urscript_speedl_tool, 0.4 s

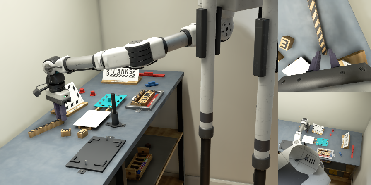R -365 651 1417, 0 100 -1, -73 1 69, 26. Base. Camera 681, -2 37 93, 100 6 0

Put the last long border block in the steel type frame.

speedl(in_tool([0.000, -0.001, 0.004, 0.00, 0.00, -0.02]), a=5)
rq_move(255)
set_base([0.000, 0.000, 0.000])
